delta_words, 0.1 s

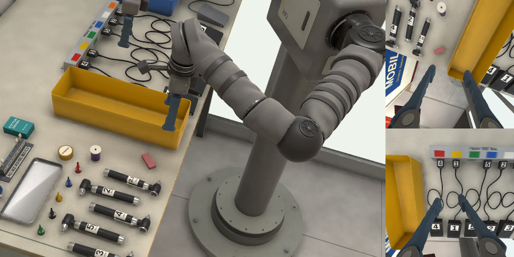R -78 934 1197, -12 99 2, 8 -1 100, 46. L 66 934 895, -7 100 0, 3 0 100, 77. Camera 1087, 10 74 67, 99 -13 0

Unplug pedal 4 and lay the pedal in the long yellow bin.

R left 51 down 16 near 9 cw 6 tipleft 5 L right 12 down 6 away 70 cw 5 tipleft 2
